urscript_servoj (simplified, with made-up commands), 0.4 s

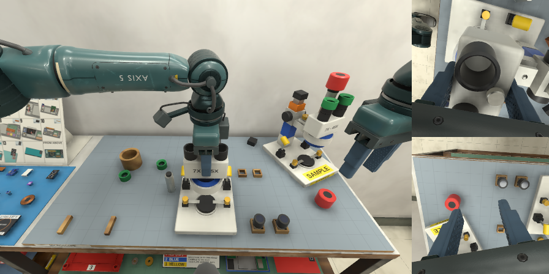R joints 114 69 -90 123 -70 104 41, 345 -278 1089, 0 0 -100, -27 96 0, 46. L joints 106 15 -97 96 -76 85 -11, 426 0 1025, 4 0 -100, 100 0 4, 58. Torso joints 391. Base. Head 0 38. Camera 116 0 1332, 79 0 -61, 0 -100 0
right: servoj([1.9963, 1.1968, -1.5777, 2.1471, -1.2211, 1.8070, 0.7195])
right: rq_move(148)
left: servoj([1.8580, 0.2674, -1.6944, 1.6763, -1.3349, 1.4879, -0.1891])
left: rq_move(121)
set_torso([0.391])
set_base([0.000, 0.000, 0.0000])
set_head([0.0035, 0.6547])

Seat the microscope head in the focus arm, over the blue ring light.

right: servoj([1.9967, 1.1982, -1.5774, 2.1495, -1.2209, 1.8068, 0.7204])
left: servoj([1.8380, 0.2694, -1.7069, 1.6855, -1.3566, 1.4674, -0.1856])
left: rq_move(144)
set_base([0.000, 0.000, -0.0004])
